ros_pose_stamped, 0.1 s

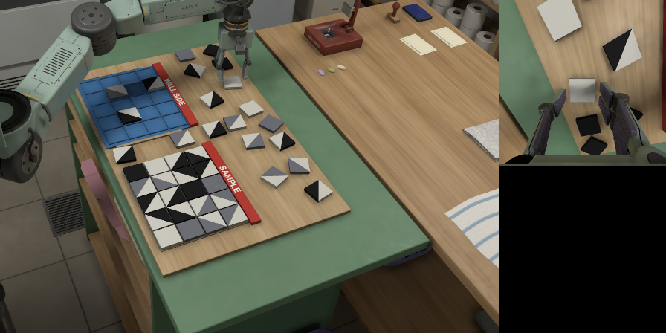R 846 221 52, 0 0 -100, -96 29 0, 56. Base. Camera 192 -1008 1081, 37 61 -70, 89 -45 8
pose: {position: {x: 0.8465, y: 0.2214, z: 0.0518}, orientation: {x: 0.597, y: -0.802, z: 0.001, w: 0.000}}
gripper: {position: 0.0564}
base: {forward: 0.0000, left: 0.0000, turn_left: 0.000}

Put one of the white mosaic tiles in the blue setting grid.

pose: {position: {x: 0.8469, y: 0.2216, z: 0.0493}, orientation: {x: 0.598, y: -0.802, z: 0.002, w: 0.000}}
base: {forward: -0.0001, left: -0.0001, turn_left: 0.000}
